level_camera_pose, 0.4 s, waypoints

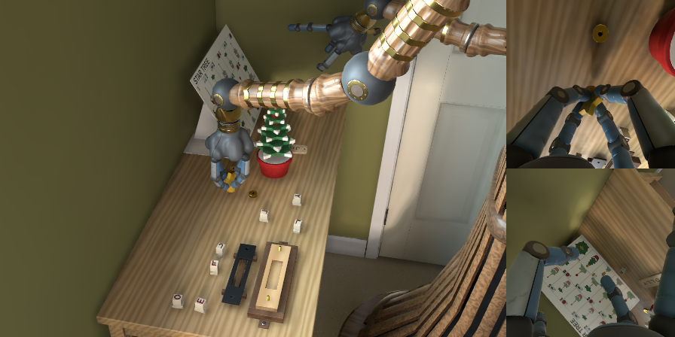R 232 802 1656, -43 78 44, -38 29 -88, 59, tips 0 -39 178, 146 0 158, 0 40 179, -146 0 157. L -67 986 1246, 0 100 1, 63 0 77, 24, tips 0 22 178, 13 0 179, -1 -22 178, -14 0 178. Base. Camera 1034, 0 60 80, 100 0 0
R558700664457578544462529412059t500500500i500500500m500500500r500500500 L483747561500600501563500577024t500500500i500500500m500500500r500500500 B500500500

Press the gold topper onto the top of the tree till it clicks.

R558700664457578545462529412060i499500501 L489713566470591529549489586010t500497499i493500496m500507497r506500497
